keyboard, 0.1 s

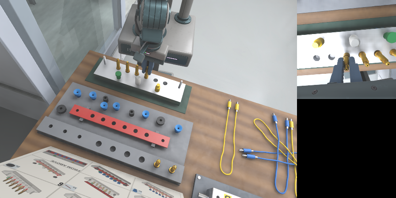R 42 520 442, 0 100 0, -95 0 32, 11. Camera 588, 8 85 52, 100 -9 0

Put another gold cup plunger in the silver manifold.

> f3 x11
